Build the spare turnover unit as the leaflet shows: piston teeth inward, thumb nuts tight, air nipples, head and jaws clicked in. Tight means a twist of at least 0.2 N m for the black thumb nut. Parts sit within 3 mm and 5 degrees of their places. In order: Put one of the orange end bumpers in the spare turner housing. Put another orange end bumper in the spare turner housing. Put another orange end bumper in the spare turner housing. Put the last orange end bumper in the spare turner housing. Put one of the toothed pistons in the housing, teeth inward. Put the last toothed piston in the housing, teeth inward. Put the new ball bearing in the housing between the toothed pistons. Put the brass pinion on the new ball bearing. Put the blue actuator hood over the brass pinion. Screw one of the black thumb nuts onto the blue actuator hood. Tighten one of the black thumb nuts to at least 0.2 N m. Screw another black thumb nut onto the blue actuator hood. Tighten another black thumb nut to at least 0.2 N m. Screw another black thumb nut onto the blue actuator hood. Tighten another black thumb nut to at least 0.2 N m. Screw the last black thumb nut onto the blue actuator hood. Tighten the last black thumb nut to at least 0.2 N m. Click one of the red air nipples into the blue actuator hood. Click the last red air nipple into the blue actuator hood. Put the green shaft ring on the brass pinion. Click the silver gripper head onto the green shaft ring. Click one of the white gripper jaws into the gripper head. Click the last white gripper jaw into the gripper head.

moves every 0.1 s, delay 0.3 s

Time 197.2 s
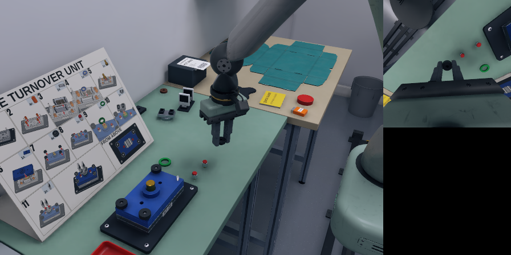C533 R519633436500600501416501446022e580509423

R466495460499459501500
R469497463499461500500
R473499467500466500500e480514509
R481501477500476500500e484513514
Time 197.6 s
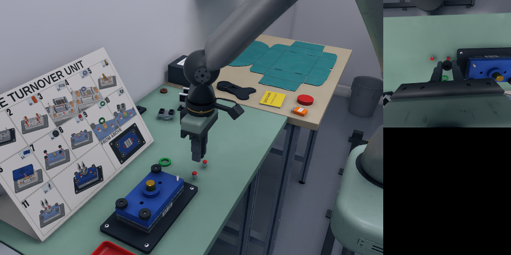C533 R504631418500600501466500406022e573512420

R488503488499486500500e489510513
R495503494e495505507
R499501498500499501500e499501502
hold
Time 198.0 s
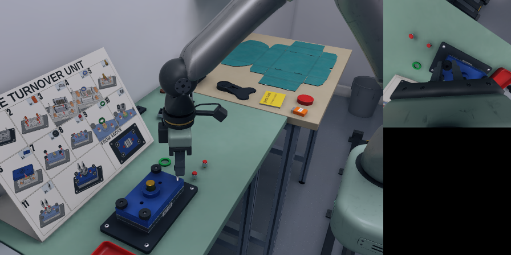C533 R494631406500600500510500400022e565518423

R500500500500500500500
hold
hold
hold
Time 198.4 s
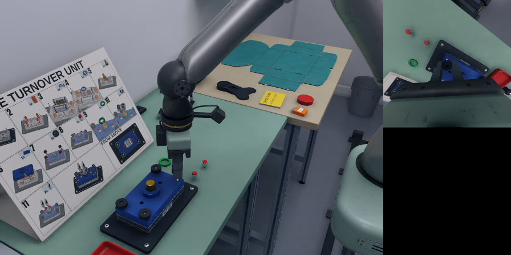C533 R493631405499600500513500401022e563519425

R501504501
R501508501e496504505
R500510500e495505507
R500509500e495505506
hold
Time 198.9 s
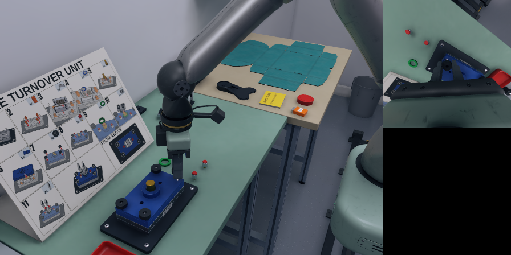C533 R493632405500600500513500401022e563519425

hold
hold
R500501500500523500500
R500501500500547500500
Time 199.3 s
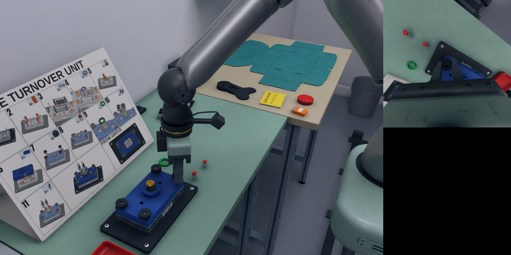C533 R493635405500600500513500401022e561521427

R500501500500555500500
R500501500500555500500
R500501500500554500500
R500501500500555500500
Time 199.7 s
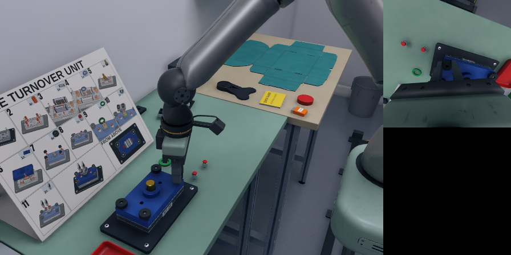C533 R493635405500600500478500402022e561521424

R500501501500555500500
R500501501500555500500e501499479
R500501501501555500500
R500501501501555500500
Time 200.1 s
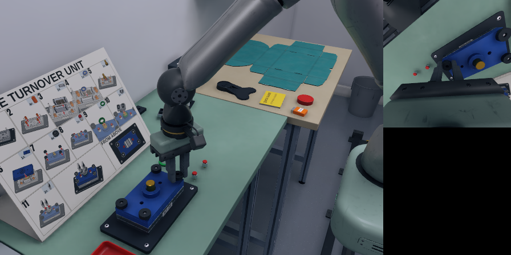C533 R493635405500600500419500442022e562519417

R500501501501555500500
R500501501501555500500
R501501501500555500500
R501501501500555500500
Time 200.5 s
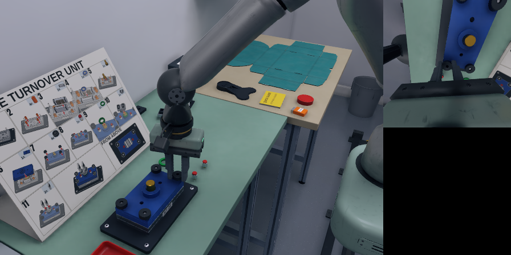C533 R493635405500600500405500532022e562519409

R501501500501555500500
R501501500500555499500
R501501500500554499500e499504480
R501501500500554500500
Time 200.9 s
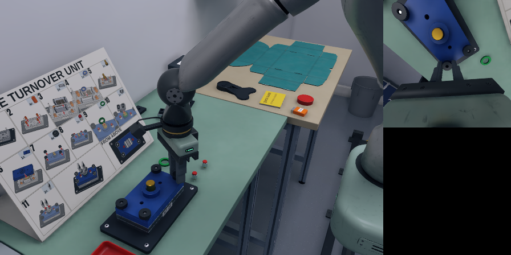C533 R493636405500600500460500592022e563519402

R501501500500555500500
R501501500500555499500
R501501500500555499500
R501501500500555500500
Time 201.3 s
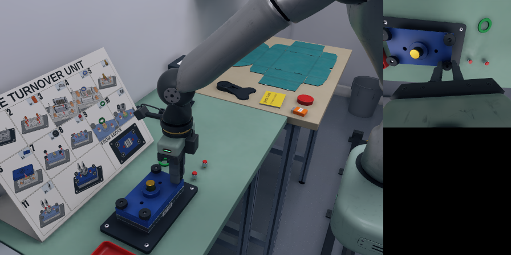C533 R493636405500600500542500591022e563520394

R501501500500554500500e499508478
R500501500500555499500
R500501500500555499500
R500501500500555500500
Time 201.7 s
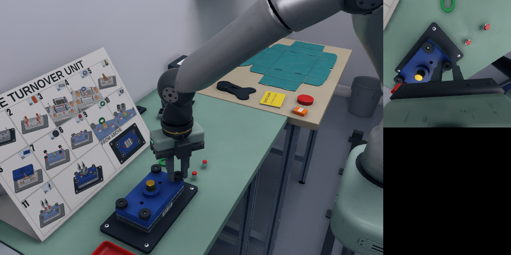C533 R493636405500600500595501530022e563523387

R500501500500555500500
R500501500500555500500
R500501500500555500500
R500501500500555500500e498516479
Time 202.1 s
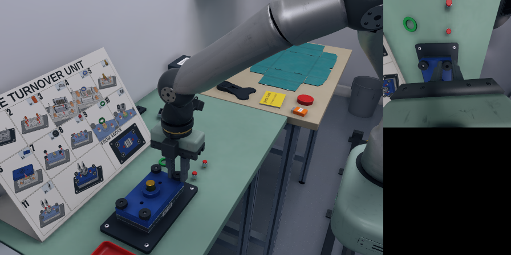C533 R493636405500600500586500449022e563526378

R500501500500555500500
R500501500500551500500
R500501500500531500500
hold
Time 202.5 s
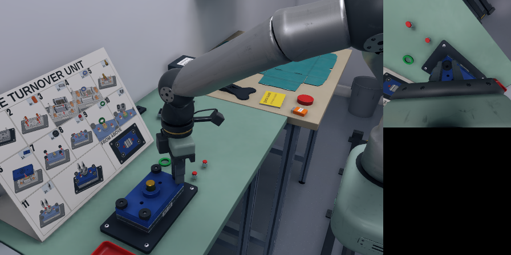C533 R493636405499600500520500402022e563532369

R500501500500501500500
hold
R500501500500500500515
R500501500500500500513
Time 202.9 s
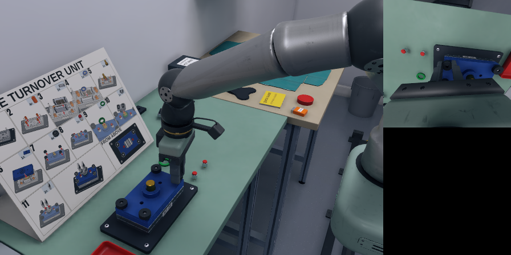C533 R493636405499600500471500404022e563536364

hold
hold
R500500500500496500500
R500500500500476500500
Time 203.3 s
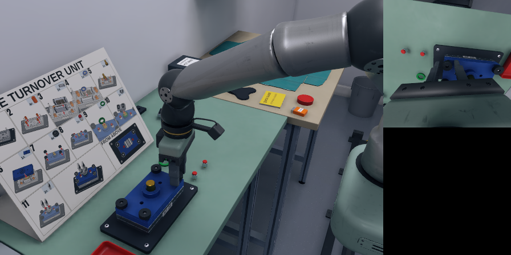C533 R493636405499600500471500404035e563536364

R500500500500454500500
R500500501500444500500e500487518
R500500500500442500500
R500500500500442500500
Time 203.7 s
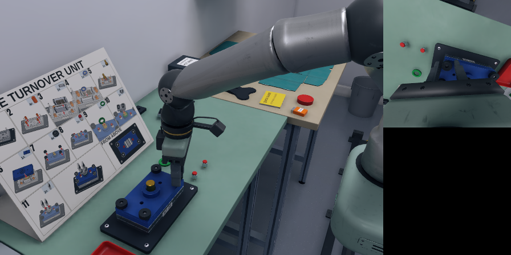C533 R493636405499600500496500400035e563534366

R500499500500442500500
R500499500500442500500
R500500500500442500500
R500500500500442500500e500493518
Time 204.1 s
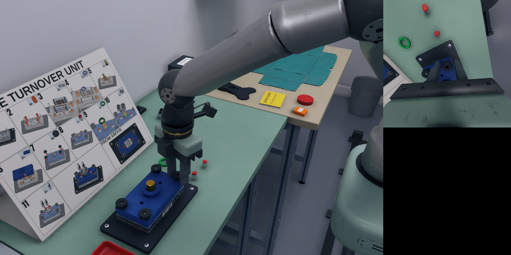C533 R493636405500600500575500434035e563528374

R500499500500442500500
R500500500500443499500
R500500501500443499500
R500500500500442500500
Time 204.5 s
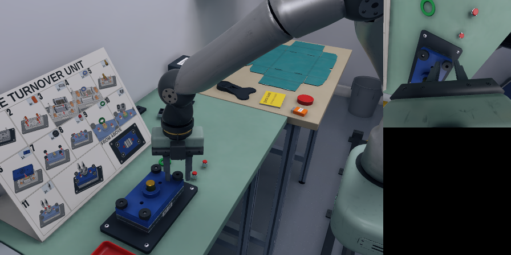C533 R493636405500600500599500516035e563524384

R500499500500442500500
R500500500500442500500
R500500500500443500500e499497516
R500500500500442500500
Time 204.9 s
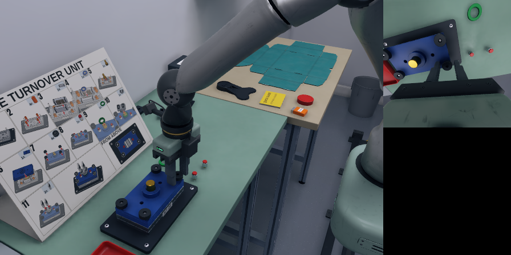C533 R493636405500600500550500586035e563521392

R500500500500442500500
R500500500500442499500
R500500500500443499500
R500500500500443500500e500499516
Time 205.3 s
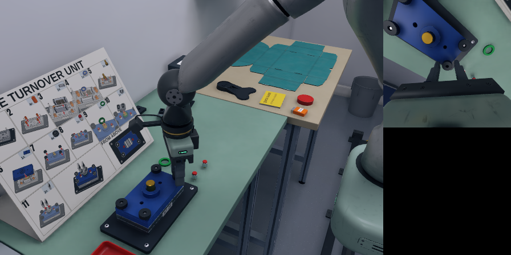C533 R493636405500600501476499597035e563519400

R500500500499442500500
R500500500499442500500
R500500501500443500500
R501500500500442500500
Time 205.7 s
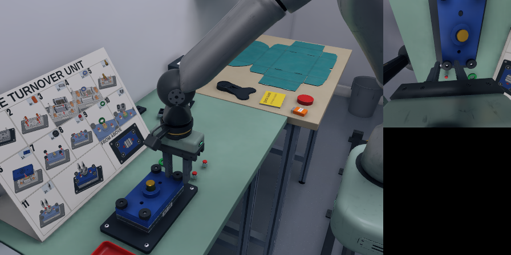C533 R493636405500600501406500533035e562519408

R500500499500442500500e500501515
R500500500500442500500
R500500500500442500500
R500500501499443500500
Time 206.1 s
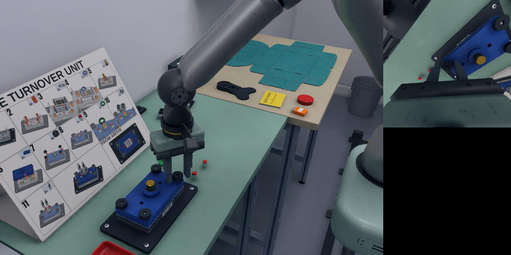C533 R493636405500600500415500448035e562519417

R500500500499445500500
R500500499500454500500e498506521
R500500500500465500500e498509526
R500500500500470500500e497513534
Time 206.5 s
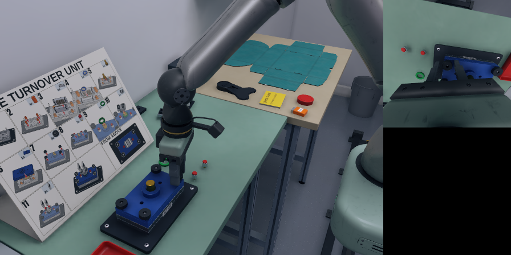C533 R493636405500600500486500401035e561521424

R500501500500474500500e495521544
R499500500499485500500e497517533
R499500501499495500465
hold
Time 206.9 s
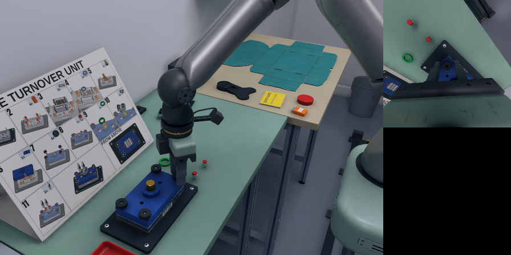C533 R493636405500600500539500408035e560525436

hold
R500500500500501500500
hold
hold
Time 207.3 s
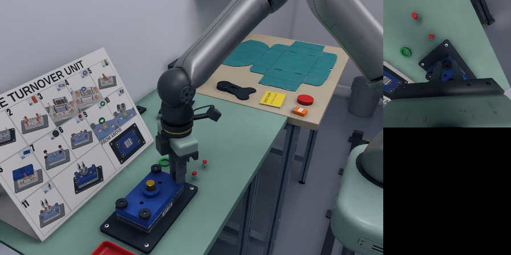C533 R493636405500600500548500412022e559529444

R500500500500523500500e500501502
R500500500500547500500
R501501500500554500500
R501501500500555500500
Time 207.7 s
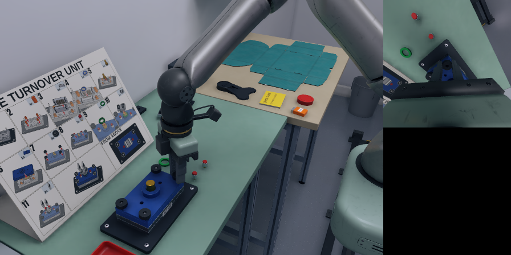C533 R493636405500600500543500410022e559529444

R501501500500555500500
R501501500500555500500
R501501500500555500500
R500501500500555499500
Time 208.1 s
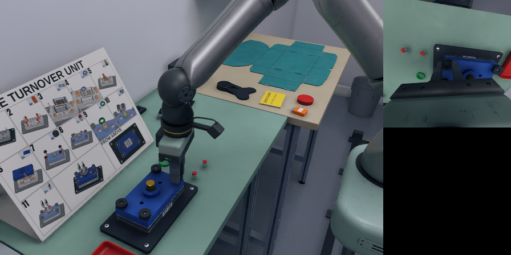C533 R493636405499600500463499407022e560526439

R500501500500555499500
R500501500500555500500
R500501500500554500500
R500501500500554499500
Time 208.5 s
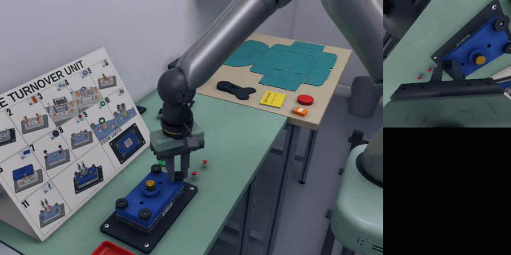C533 R493636405500600500406500466022e561522430

R500501500500555499500
R500501500500555500500
R500501500500555500500
R500501500500555500500
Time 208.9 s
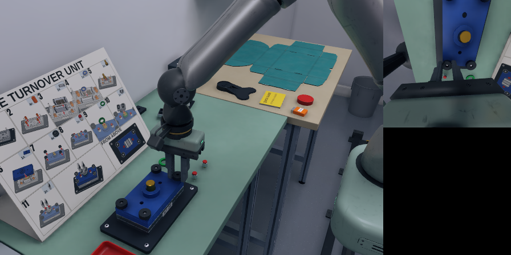C533 R493636405500600500411500546022e561520423

R500501500500555500500
R500501500500555500500
R500501500500555500500
R500501500500555500500
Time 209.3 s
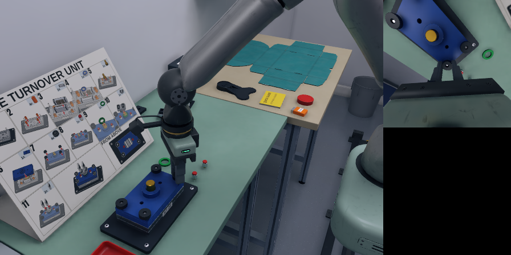C533 R493636405500600500475500597022e562519415

R500501500500554500500
R500501500500554500500
R500501500500555500500
R500501500500555500500e500503480
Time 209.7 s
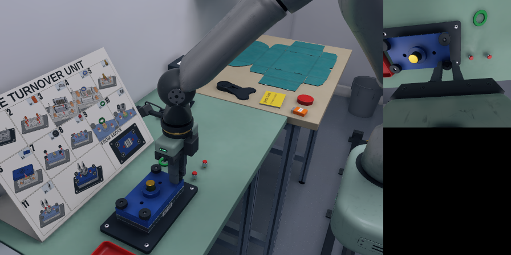C533 R493636405500600500556500583022e562519408

R500501500500555500500
R500501500500555500500
R500501500500555500500
R500501500500555500500
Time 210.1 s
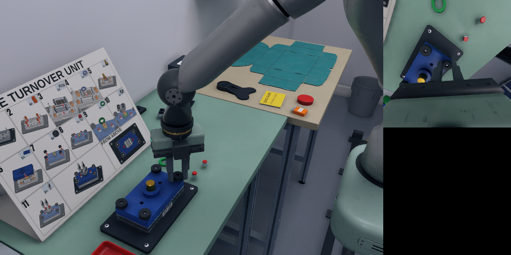C533 R493636405500600500597500525022e563520400

R500501500500555500500
R500501500500555500500
R500501500500554500500
R500501500500554500500
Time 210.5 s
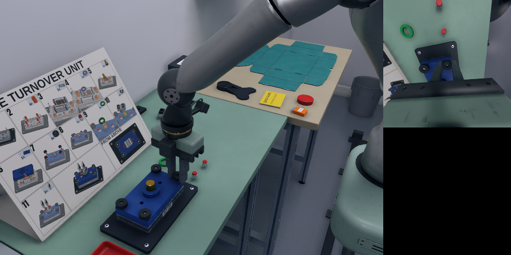C533 R493636405500600500577500436022e563521392

R501501500500555500500e499510476
R501501500500551500500e499516467
R500501500500532500500
hold
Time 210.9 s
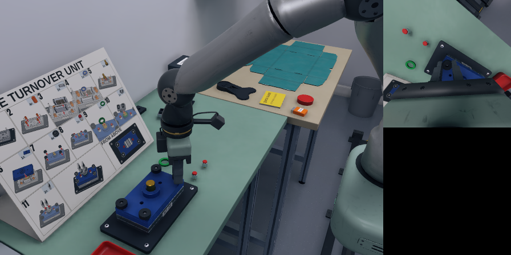C533 R493636405500600500504500400022e563524384

hold
hold
R500501500500500500515
R500501500500500500513
